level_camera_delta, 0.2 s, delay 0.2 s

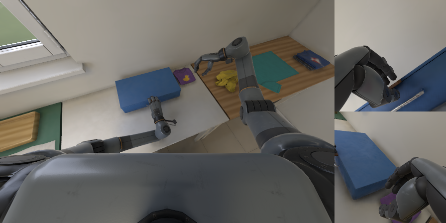R 204 507 537, -25 96 -14, -82 -13 55, 33, tips 17 22 123, 26 71 125, 6 72 125, -15 72 121. L -84 632 399, -30 53 79, 18 85 -50, 18, tips 16 -29 124, 25 -64 125, 6 -64 125, -14 -64 121. Base. Head 0 63. Camera 715, 0 89 45, 100 0 0

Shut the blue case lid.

R500500500500500500499t500499500i500501500m500501499r500500500 L509500475500500500499t500500500i500499500m500500500r500500500 B500500500
